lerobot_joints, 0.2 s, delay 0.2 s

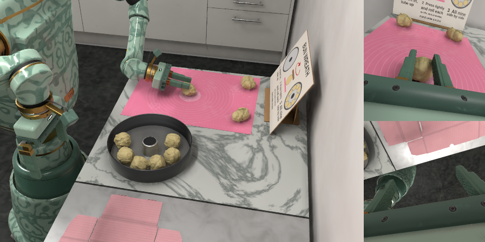R joints 16 114 -4 122 144 -99 58, 342 -419 307, 0 0 -100, 0 -100 0, 110. L joints 60 53 -116 113 -12 -98 -26, 474 277 49, 97 9 -21, 9 -100 0, 30. Torso joints 333. Base. Camera 794 -999 964, -20 74 -64, 97 26 0
{"right_j1.pos": 15.8, "right_j2.pos": 114.4, "right_j3.pos": -3.5, "right_j4.pos": 121.6, "right_j5.pos": 144.0, "right_j6.pos": -98.6, "right_j7.pos": 57.5, "right_grip.pos": 100, "left_j1.pos": 60.5, "left_j2.pos": 53.1, "left_j3.pos": -115.8, "left_j4.pos": 112.7, "left_j5.pos": -12.5, "left_j6.pos": -97.5, "left_j7.pos": -25.8, "left_grip.pos": 27, "t1.pos": 333.1, "forward.pos": 0.0, "left.pos": 0.0, "turn_left.pos": 0.0}

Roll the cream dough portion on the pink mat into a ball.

{"right_j1.pos": 15.7, "right_j2.pos": 114.4, "right_j3.pos": -3.5, "right_j4.pos": 121.5, "right_j5.pos": 144.0, "right_j6.pos": -98.7, "right_j7.pos": 57.5, "right_grip.pos": 100, "left_j1.pos": 68.3, "left_j2.pos": 51.3, "left_j3.pos": -118.8, "left_j4.pos": 100.5, "left_j5.pos": -13.9, "left_j6.pos": -83.4, "left_j7.pos": -24.4, "left_grip.pos": 27, "t1.pos": 332.8, "forward.pos": 0.1, "left.pos": 0.0, "turn_left.pos": 0.0}
